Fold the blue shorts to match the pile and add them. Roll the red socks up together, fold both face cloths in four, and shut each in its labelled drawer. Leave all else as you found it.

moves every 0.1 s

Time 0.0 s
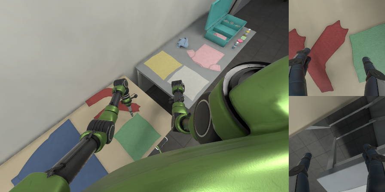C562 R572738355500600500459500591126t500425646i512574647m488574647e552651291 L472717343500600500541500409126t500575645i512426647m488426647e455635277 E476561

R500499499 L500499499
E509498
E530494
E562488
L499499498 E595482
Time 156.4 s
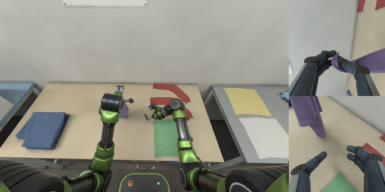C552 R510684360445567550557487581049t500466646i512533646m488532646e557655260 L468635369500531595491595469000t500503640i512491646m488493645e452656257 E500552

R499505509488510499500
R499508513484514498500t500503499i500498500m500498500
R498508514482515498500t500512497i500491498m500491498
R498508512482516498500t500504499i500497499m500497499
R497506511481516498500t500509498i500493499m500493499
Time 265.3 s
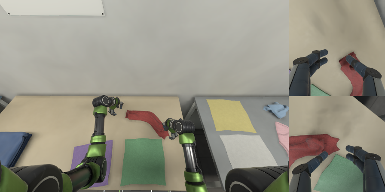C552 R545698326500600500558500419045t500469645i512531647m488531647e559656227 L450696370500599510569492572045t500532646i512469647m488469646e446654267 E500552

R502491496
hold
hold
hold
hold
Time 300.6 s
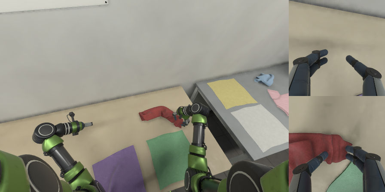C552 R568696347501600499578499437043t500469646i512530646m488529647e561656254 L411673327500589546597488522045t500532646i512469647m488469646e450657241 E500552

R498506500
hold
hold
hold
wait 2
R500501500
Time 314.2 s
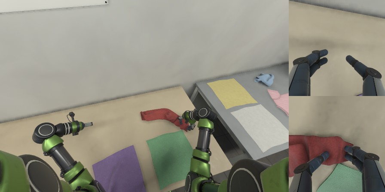C552 R576699340501600499578499437037t500472645i512527646m488527647e561657250 L411673327500589546597488522045t500532646i512469647m488469646e450657241 E500552

R500502499
R500502499
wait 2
R500502499t500503500i500496500m500496500
Rt500510497i500492498m500492498
Rt500521493i500484496m500483495
Rt500526489i500480493m500479493
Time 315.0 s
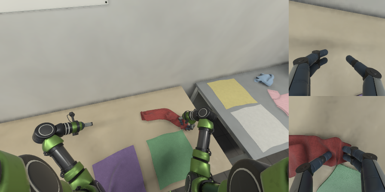C552 R576699340501600499578499437019t500483642i512519645m488519645e561657250 L411673328500589546597488522045t500532646i512469647m488469646e450657241 E500552

Rt500516494i500486496m500486496
R501500499t500503501i500495500m500495500
R501501499t500497504i500500502m500500502
Rt500496504i500502502m500501502
R500501499t500496503
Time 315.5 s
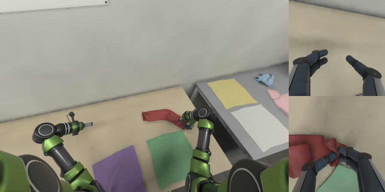C552 R577700340501600499578499437001t500492641i512510643m488510644e561657250 L411673327500589546597488522045t500532646i512469647m488469646e450657241 E500552

R500502499t500496503i500502502m500502502
Rt500496502i500503502m500503502
Rt500496502
R500502499
Rt500495502i500504501m500504501
Rt500492503i500506502m500507502
Rt500490503i500508502m500508502
Rt500490502m500508501
R500502499t500490502i500507501m500507501
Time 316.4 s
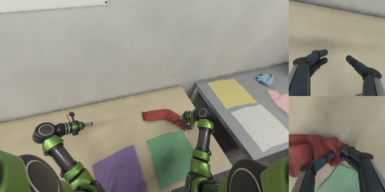C552 R577699341501600499578499437014t500485644i512516646m488516646e561657250 L411673328500589546597488522045t500532646i512469647m488469646e450657241 E500552

Rt500491502m500506501
Rt500492502i500505501
Rt500500502i500498501m500498501
R500502499t500504499i500496499m500496499
Rt500516494i500487496m500487496
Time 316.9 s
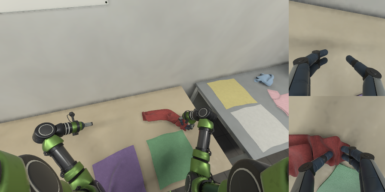C552 R577699341501600499578499437020t500481645i512518647m488519647e561657250 L411673328500589546597488522045t500532646i512469647m488469646e450657241 E500552

Rt500526487i500479491m500478491
Rt500523488i500480492m500480492
Rt500516491i500485493m500485493
R500500499i500485494m500485494
R500501499t500517492
hold
R500502499
Rt500515492i500486494m500486494
Rt500513494i500488495m500488495
Rt500515492i500486494m500486494
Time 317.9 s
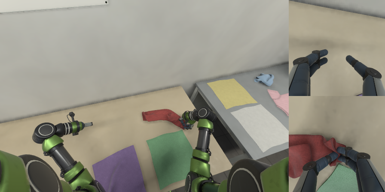C552 R576700341501600499578499437000t500494641i512508644m488508644e561657250 L411673328500589546597488522045t500532646i512469647m488469646e450657241 E500552

Rt500518490i500484493m500484493
Rt500519489i500483492m500483492
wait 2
R500496500499500499500
R499492500499499497500
R498488501498499496500
R497486501498499496500i500483492
R496485502496500494500
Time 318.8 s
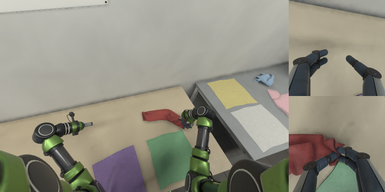C552 R576696341505600496578494438000t500495641i512508644m488508644e561657251 L411673327500589546597488522045t500532646i512469647m488469646e450657241 E500552

R494485504494500493500
R493486505493500491500
R492486506492500490500
R492487506492500490500
R491486506492500490500
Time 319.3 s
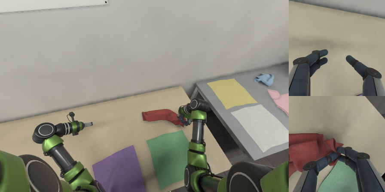C552 R573691343517598486576478439000t500495641i512508644m488508644e562656257 L411673327500589546597488522045t500532646i512469647m488469646e450657241 E500552

R489488508492500490500
R487490509491500489500
R486492511491500488500
R485493511491500488500
R485494512491500488500
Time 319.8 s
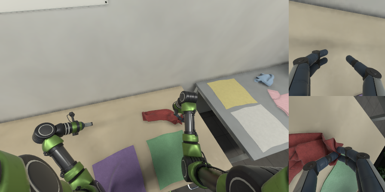C552 R569687347532591475571459443000t500495641i512508644m488508644e560654267 L411673327500589546597488522045t500532646i512469647m488469646e450657241 E500552

R485494511490500488500m500482491
R485496512490500488500
R484499512490500488500i500482491
R484501513491500488500
R484502512491500488500
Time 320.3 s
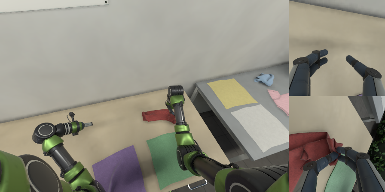C552 R563687351547580463563440450000t500495641i512508644m488508644e556650278 L411673327500589546597488522045t500532646i512469647m488469646e450657241 E500552

R484503512491500488500
R484503512491500488500
R485505512491500489500
R487507511492500489500
R488509510492500490500
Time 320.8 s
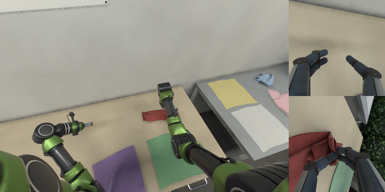C552 R557688356559566453551425459000t500495641i512508644m488508644e550644289 L411673327500589546597488522045t500532646i512469647m488469646e450657240 E500552

R488509509493500490500
R488510509493500491500
R489509508493499491500
R492506506
hold
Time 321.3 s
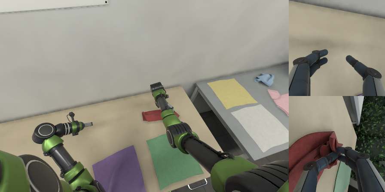C552 R553692359566554448542416466000t500495641i512508644m488508644e545637299 L411673327500589546597488522045t500532646i512469647m488469646e450657240 E500552

hold
hold
hold
R501500499500500500500
hold
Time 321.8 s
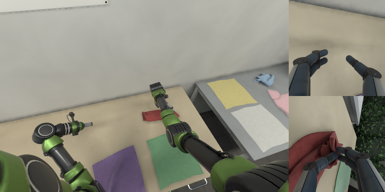C552 R553692360566553448542415467000t500495641i512508644m488508644e544636300 L411673327500589546597488522045t500532646i512469647m488469646e450657240 E500552

hold
R499499501500501499500
R497499502499501499500
R495499504
R495499504499500499500
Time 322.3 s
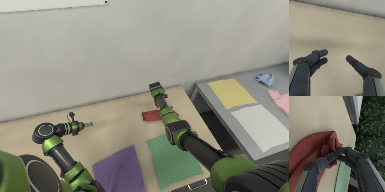C552 R552692361567552446540415467000t500495641i512508644m488508644e543634302 L411673327500589546597488522045t500532646i512469647m488469646e450657240 E500552

R497499503499500499500t500511494i500489495m500489495
Rt500497501i500501499m500501499
Rt500487505i500509502m500509502
Rt500485505i500510502m500510502
Rt500488503i500509502m500509502
